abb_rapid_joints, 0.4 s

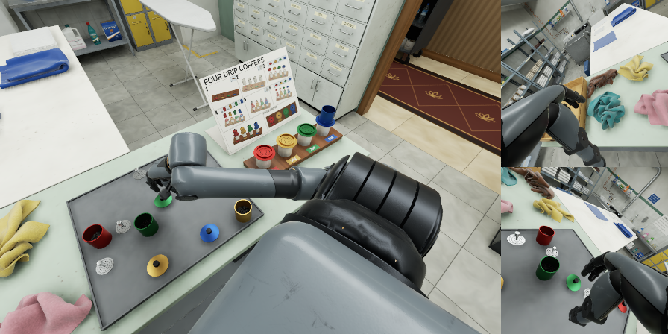R joints 3 45 -27 130 21 -74 36, 492 -191 132, 0 0 -100, 98 20 0, 65, tips 17 6 124, 27 87 125, 6 88 124, -13 40 66. L joints -13 64 41 131 67 -94 28, 429 466 364, 0 0 -100, -98 -19 0, 96, tips 17 13 122, 29 -106 123, 6 -107 125, -18 -107 121. Torso joints 769. Base. Head -52 50. Camera 97 -60 659, 39 -50 -77, -79 -62 0
T_ROB_R: MoveAbsJ [3.0,45.2,-26.5,130.4,21.5,-74.0,36.0], vmax, fine, tool0;
T_ROB_R: g_MoveTo 65.0;
T_ROB_R: Set_thumb [16.7,6.2,123.7];
T_ROB_R: Set_index [27.3,87.3,124.8];
T_ROB_R: Set_middle [5.6,88.0,124.1];
T_ROB_R: Set_ring [-13.1,40.1,66.2];
T_ROB_L: MoveAbsJ [-13.1,64.2,40.6,130.9,66.7,-93.9,27.8], vmax, fine, tool0;
T_ROB_L: g_MoveTo 96.0;
T_ROB_L: Set_thumb [16.9,12.7,121.9];
T_ROB_L: Set_index [29.1,-106.0,123.5];
T_ROB_L: Set_middle [5.6,-106.9,124.6];
T_ROB_L: Set_ring [-18.0,-107.0,121.0];
Set_torso [769.0];
Set_base [0.0,0.0,0.0];
Set_head [-51.9,50.5];

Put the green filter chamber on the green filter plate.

T_ROB_R: MoveAbsJ [13.2,36.5,-38.3,121.4,16.2,-73.2,36.4], vmax, fine, tool0;
T_ROB_R: g_MoveTo 65.1;
T_ROB_R: Set_thumb [16.6,5.3,123.7];
T_ROB_R: Set_index [27.0,87.5,124.8];
T_ROB_R: Set_middle [5.6,88.2,124.2];
T_ROB_R: Set_ring [-13.4,40.8,65.5];
T_ROB_L: MoveAbsJ [-13.1,64.2,40.6,131.0,66.8,-93.9,27.8], vmax, fine, tool0;
